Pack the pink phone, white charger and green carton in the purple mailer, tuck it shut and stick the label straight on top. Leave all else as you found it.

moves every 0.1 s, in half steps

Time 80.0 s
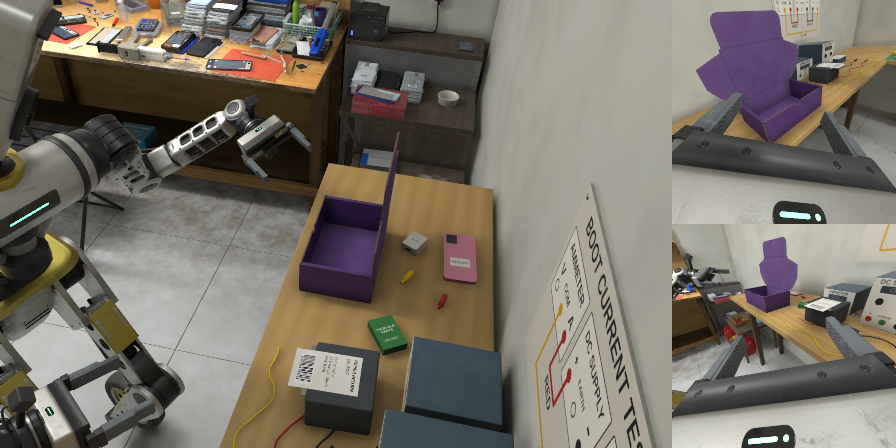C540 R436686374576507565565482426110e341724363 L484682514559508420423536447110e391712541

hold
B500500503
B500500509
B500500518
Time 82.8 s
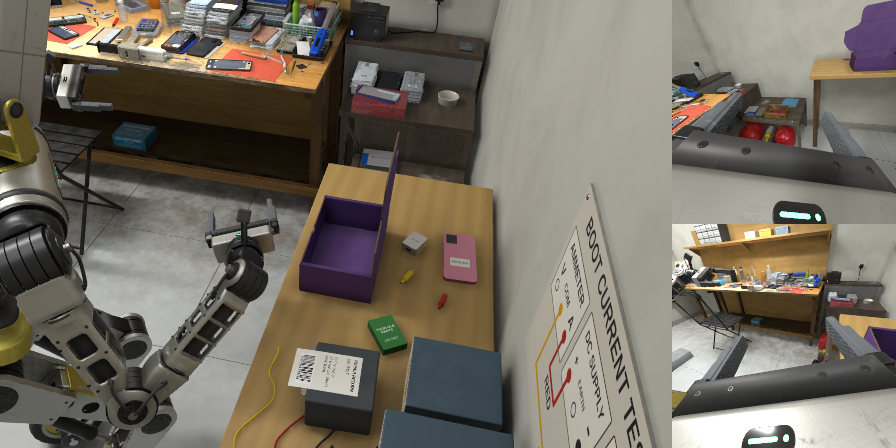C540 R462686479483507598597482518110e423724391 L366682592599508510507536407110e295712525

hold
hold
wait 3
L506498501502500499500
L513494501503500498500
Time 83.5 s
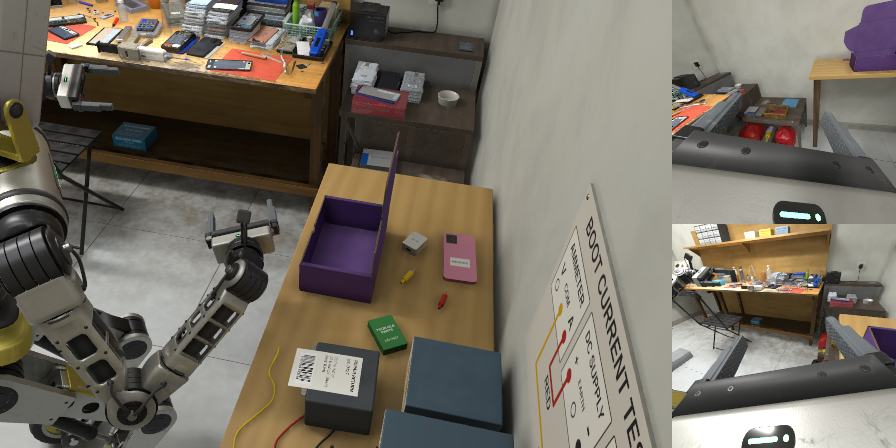C540 R462686478483507598597482518110e423724391 L367681592599507510507536407110e296712525

L520490502505502497500
L527488502508502497500
L534484505511502495500e522510519
L538478504512502493500e529512524
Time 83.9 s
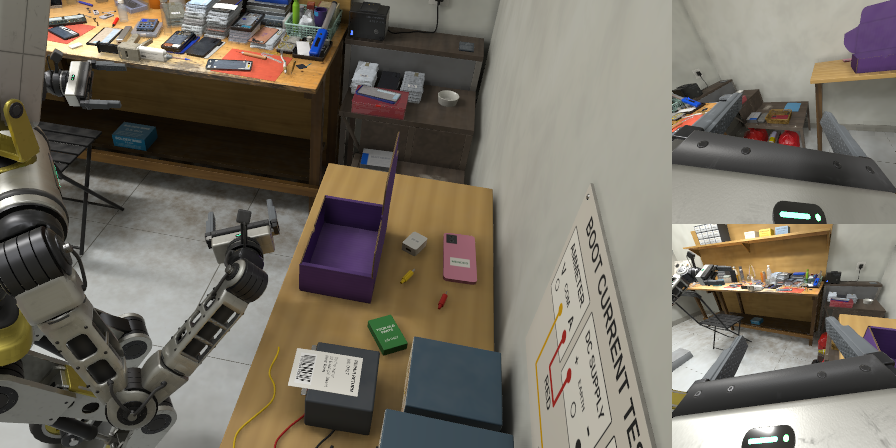C540 R462686478483507598597482518110e423725391 L372679593599505509506541409110e299713529

L544474506514502491500e530510526
L549468502516502492500e533508529
L555460501521502492500e536508531
L558454499524502489500e539506535
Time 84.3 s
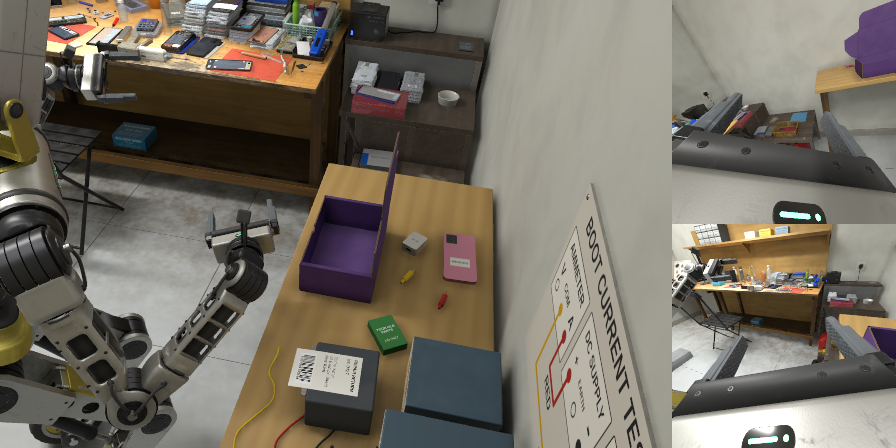C540 R462686478483507598597482517110e423724391 L384671593600496507508553415110e306715535

L562448497526502488500e542504537
L563440495527500487500e546500539
L566434496531496485500e549498540
L570428494537492484500e552494541
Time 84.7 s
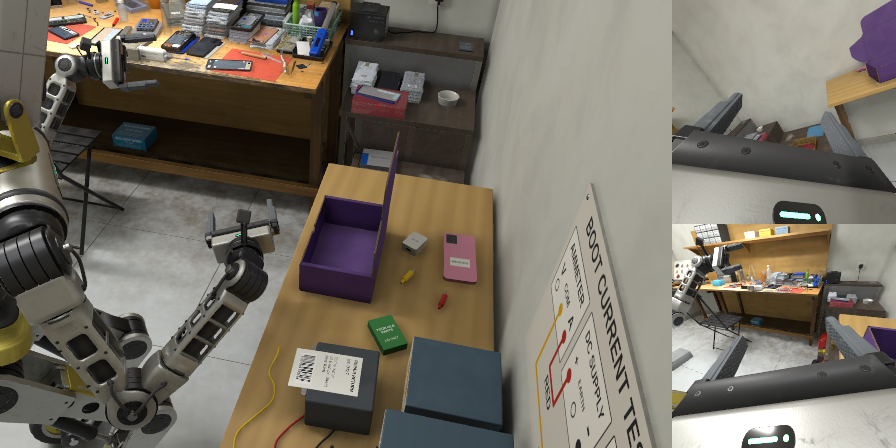C540 R462686478484507598597482517110e423725391 L398658593599485505514569429110e316715544

L571422493543488482500e556492540
L572418495549482481500e558488539
L574418493554476480500
L572418490559470477500
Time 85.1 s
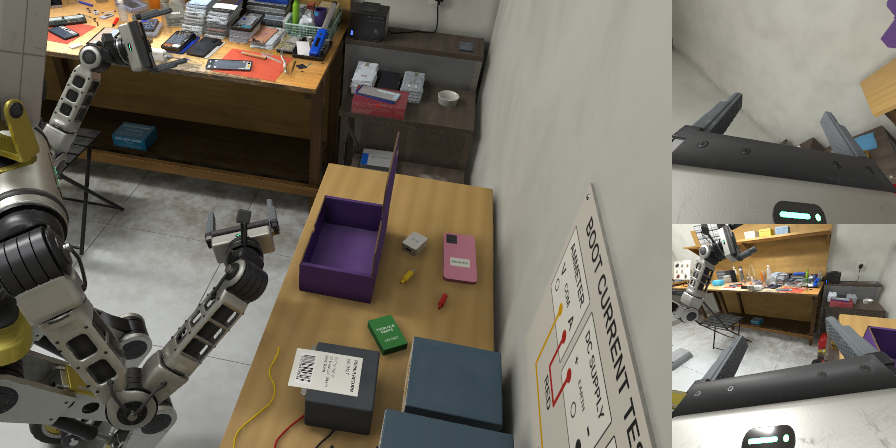C540 R462686478484507598597482517110e423724391 L414641591595469509532586461110e329712553

L565418483565466476500e558484527
L558418473567462474500e551482525
L550416459569458471500e550480523
L542414443572456468500e552478522
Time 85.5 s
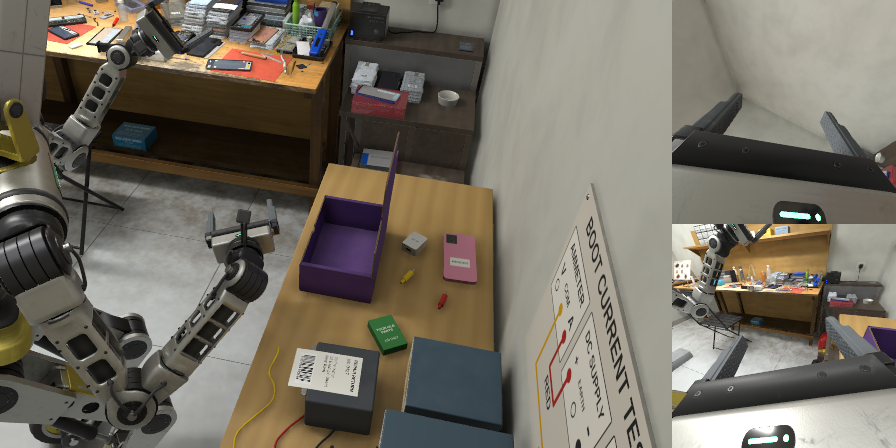C540 R462686478484507598597482517110e423724391 L428622585583445513552583518110e341708559

L530412427577452465500
L515412419583444459500
L498422426585434455500
L485438443583426455500
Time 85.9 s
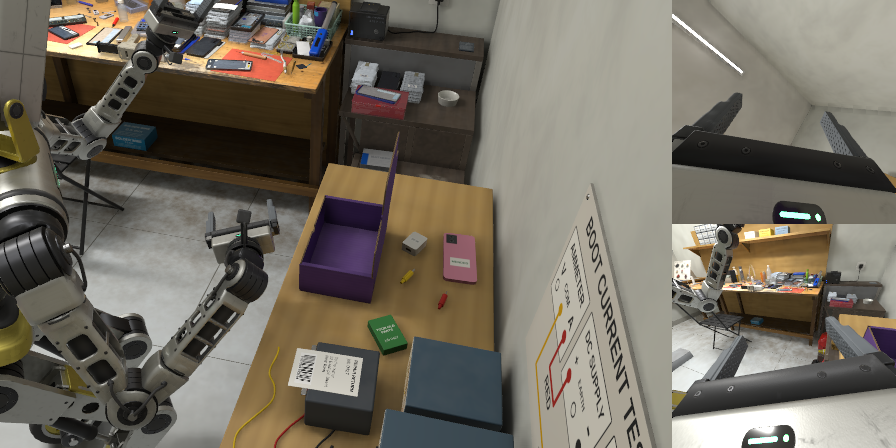C540 R462686478484507598597482517110e423725391 L432603569559419501547535581110e352701564

L480456461578424458500
L484470470575422462500e510466520
L489482467577424465500e509466518
L500494455580430466500
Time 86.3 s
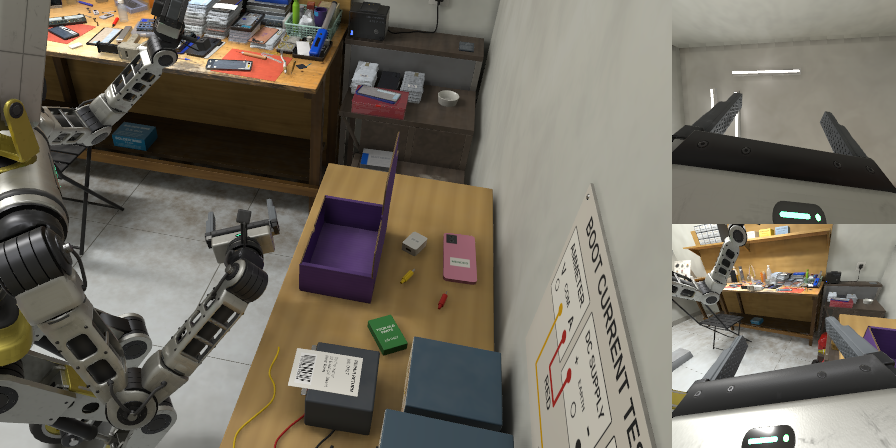C540 R462686478483507598597482517110e423724391 L428595561539411476492471595110e355694568

L513506438584438468500
L523520417590446469500
L531538400598456471500
L535556398599466473500
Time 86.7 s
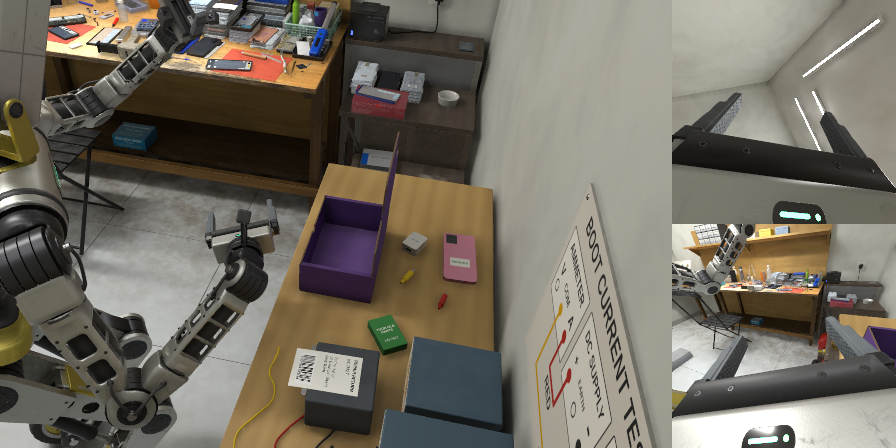C540 R462686478483507598597482517110e423724391 L433600543537433435447428545110e357683573

L533572413597474477500e505436518
L529584434593480482500e499434517
L527592460587486485500e497436514
L524594485585488489500e495440510
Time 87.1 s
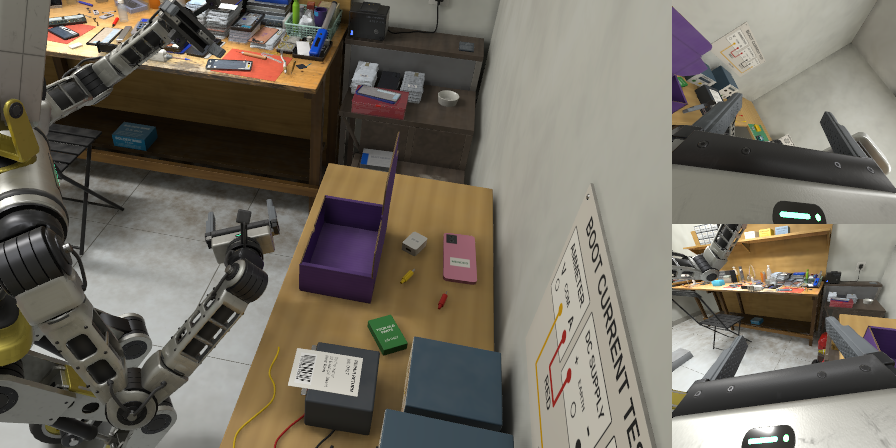C540 R462686478483507598597482517110e423724391 L440618528543484411433429481110e358669576

L518592510582490491500e486446509
L511588529577492494500e485448507
L504582544570494498500e487456506
L499572555565494502500e485460502
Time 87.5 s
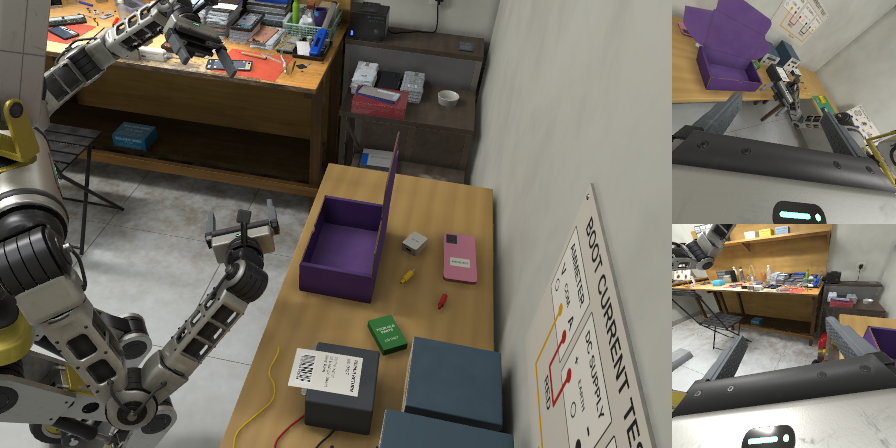C540 R462686478483507598597482517110e423724391 L442637534548533419432456441110e355658578

L496562564560496505500e484462501
L489552569554496506500e484466501
L484544569548496508500e486470500
L481536567541496509500e486476500
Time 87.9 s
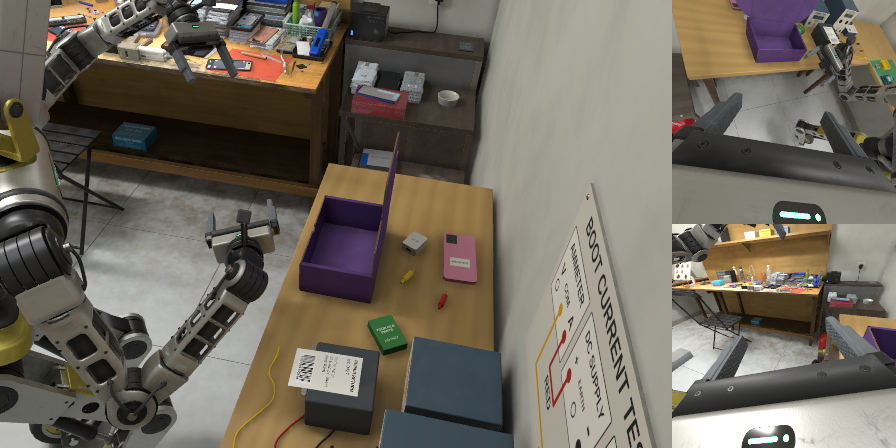C540 R462686478483507598597482518110e423724391 L440650549548565441435481426110e351650578

L480530562537496510500e490478499
L481522557532496510500e487482499
L481516548527498509500e494486499
L482512540519498507500e490492499
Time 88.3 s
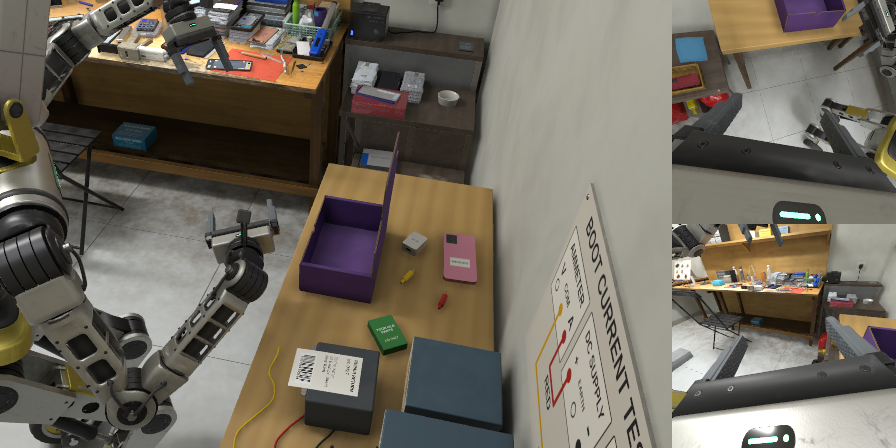C540 R462686478483507598597482518110e423724391 L436655561544580460438496422110e349647578

L487508532515498505500e490492499
L489506521510498505500
L493502511
L498502504503500501500
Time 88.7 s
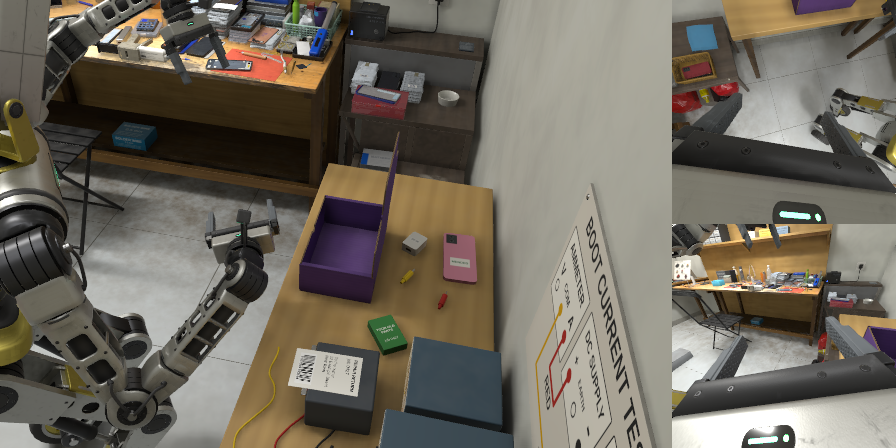C540 R462686478483507598597482518110e423724391 L433656566542585467439499421110e348645578

hold
hold
hold
R492490491496502500500
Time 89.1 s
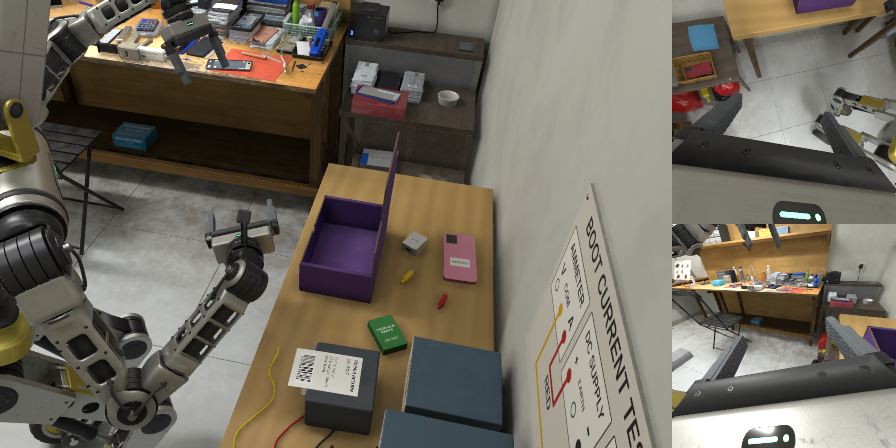C540 R462686478483507598597482518110e423724391 L433656566542585468439500421110e348645578

R481478481488504500500
R468462468479506501500
R459448457472508504500
R455444451470510505500
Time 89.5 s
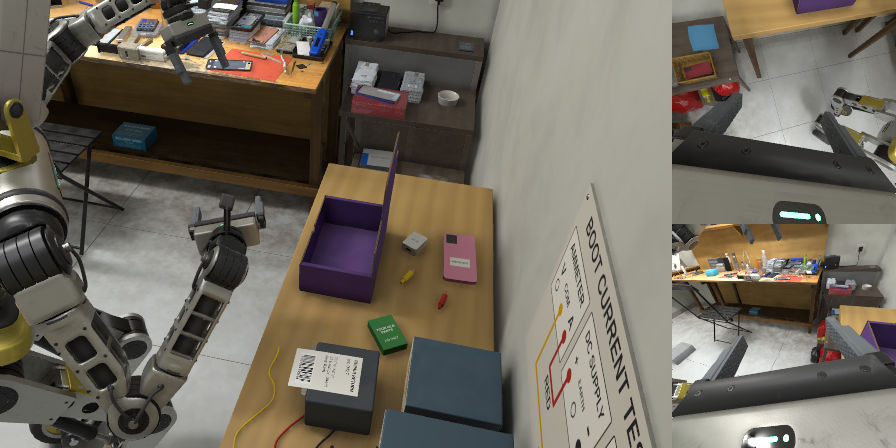C540 R456678471488521597598486515110e428719383 L433656566542585468439500421110e348645578

R452442450470508505500
R452440450469508503500e574426467
R452440450467508504500e579410471
R451440448467510504500e578392470
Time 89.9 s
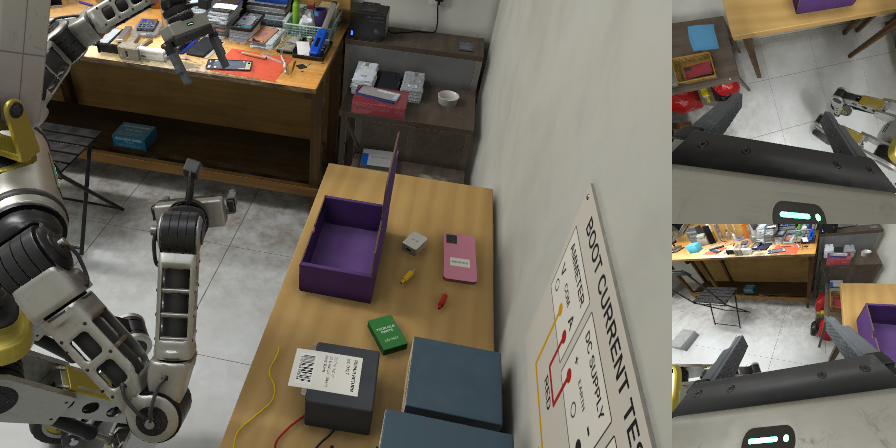C540 R445665460494544590599492511110e444703375 L433656566542585468439500421110e348645578

R452440447469510503500
R455444451472508504500e548372463
R457448454473506505500e526370455
R460448455473506505500e517376470
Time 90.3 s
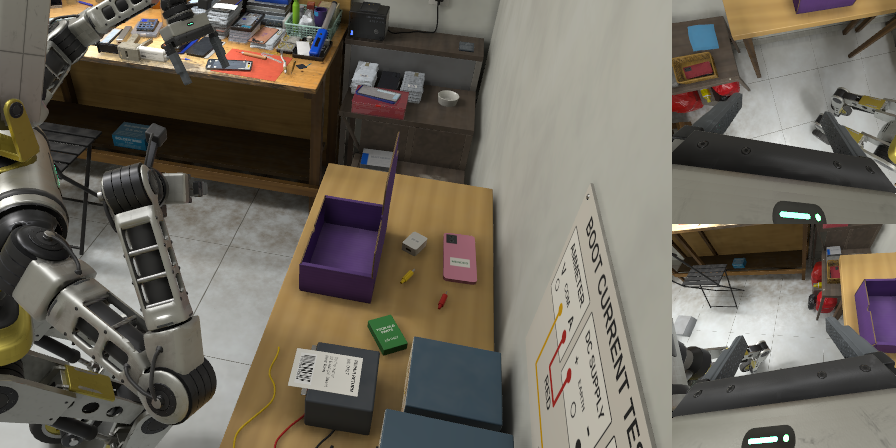C540 R435653449499563578600496505110e454675366 L433656566542585468439500421110e348646578

R461448456474506504500e517392497
R464452461476506503500e517412515 Le500500500
R471464469482506502500
R480476480488504503500
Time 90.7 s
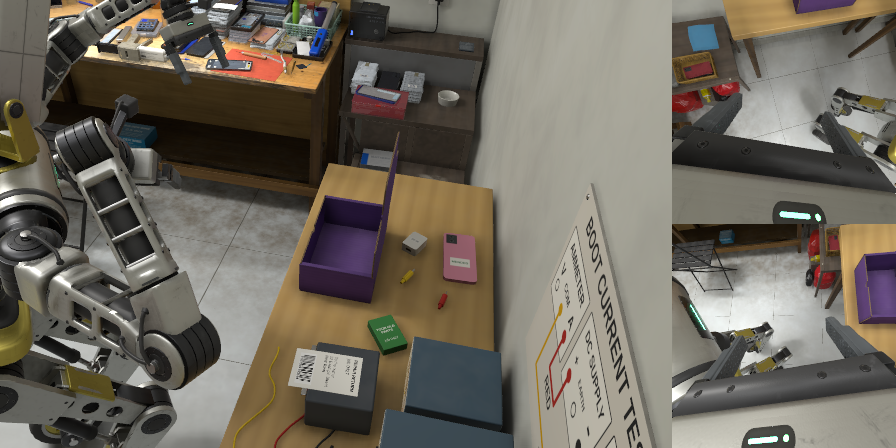C540 R427643440502575566600498499110e457655367 L433656566542585468439500421110e348645578

R489488490494500502500
hold
R500500500
hold
B501500500
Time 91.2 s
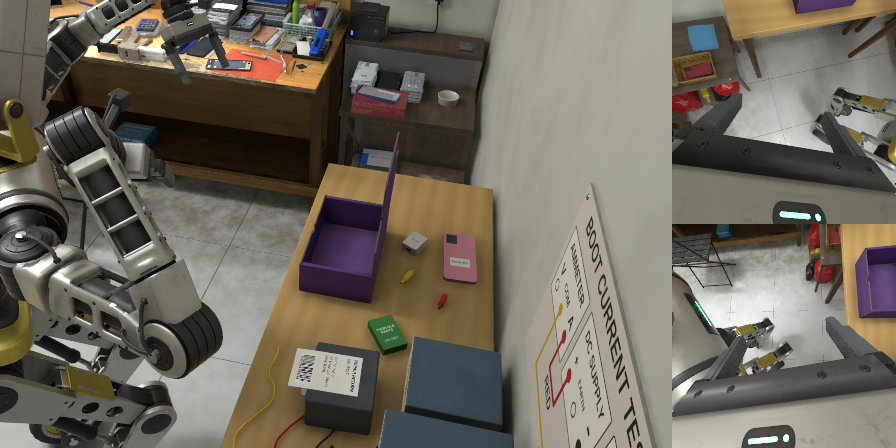C540 R426641439501577564600499499110e458652368 L433656566542585468439500421110e348646578

B507500499
B517500498
B528500497
B537500497
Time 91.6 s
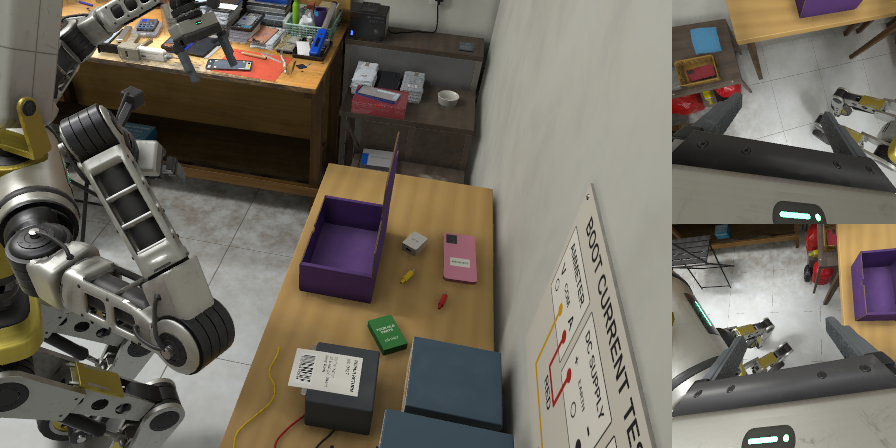C540 R432641442502577564600498499110e464652371 L440656569542585468439501421110e354646581

B545500496
B553500495
B559500494
B563499494
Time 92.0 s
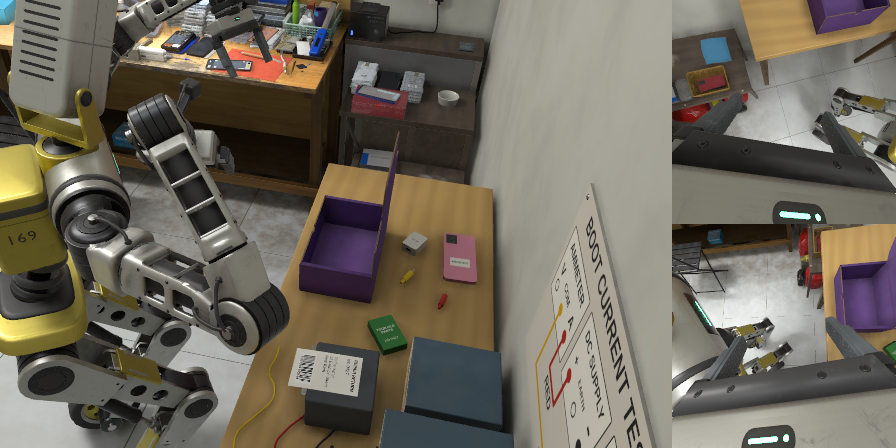C540 R452641451503577564600498497110e483652380 L462656578542585467437500422110e376646591

B565499494
B566500494
B565500494
B562500494
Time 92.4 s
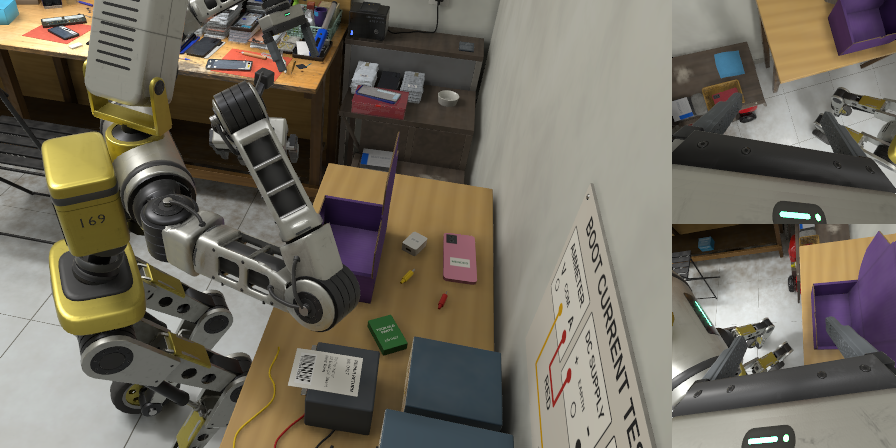C540 R478641463504577564600499496110e508652391 L490656589541585466436500423110e405645604

B558499494
B552499495
B545500496
B537500497
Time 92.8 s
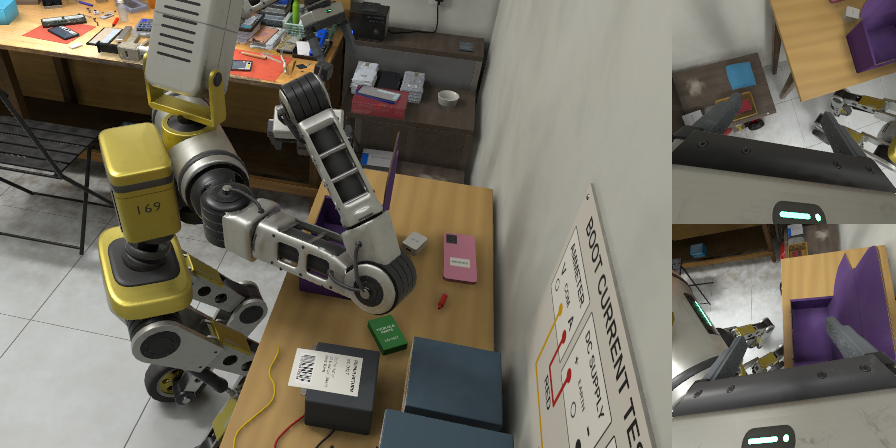C540 R500641471505577564600499494110e528652399 L514656598540585466435500424110e429645614

B528500497
B517500498
B507500499
B501500494
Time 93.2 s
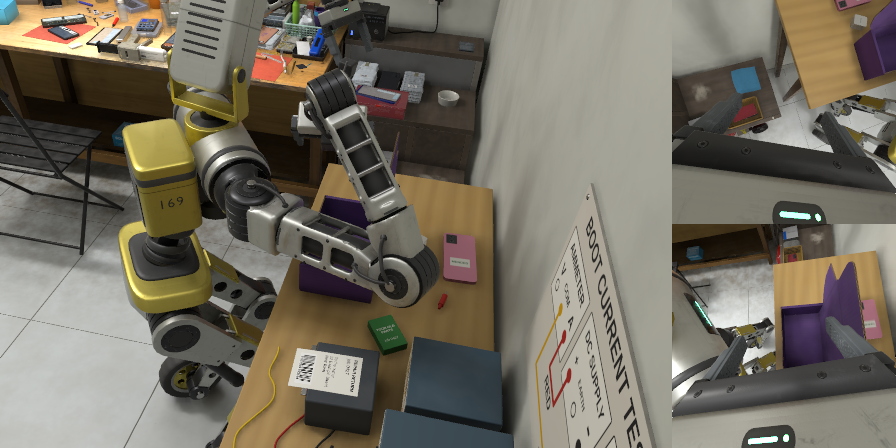C540 R507641475505577564600499493110e535652402 L522656601540585465434500425110e438645617

B499500483
B500500470
L502500499 B500500458
L503500498 B501500448
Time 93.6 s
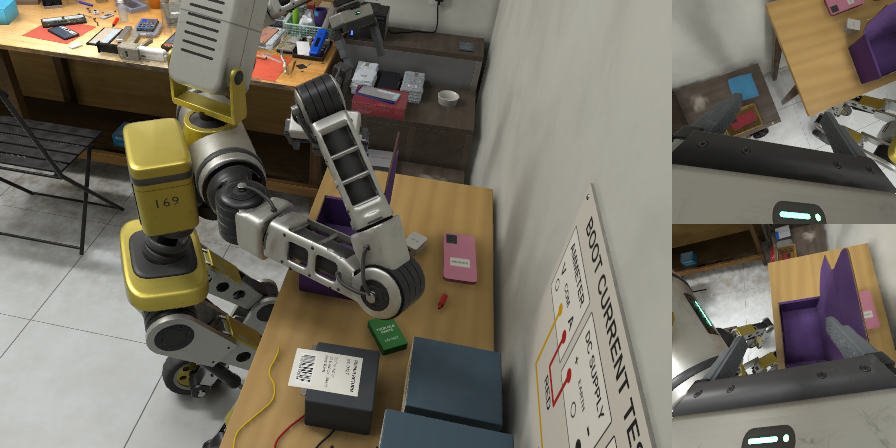C540 R505641469511577563599499485110e527652394 L531656593537585462428500430110e448645617

R499500498 B501500440
B500500433
B500500428
R499500498 B500500426
